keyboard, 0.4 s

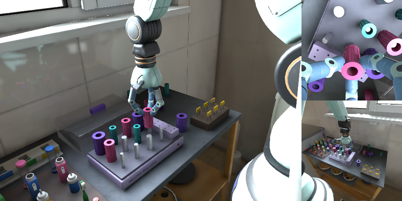R -25 374 658, 0 100 -1, -72 0 70, 23, tips 0 -19 145, 18 10 145, -17 9 145. Base. Camera 1272, -2 46 89, 100 5 0

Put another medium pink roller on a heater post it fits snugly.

> f32 z2 thumb 0 -15 7 index 19 11 10 middle -19 10 10
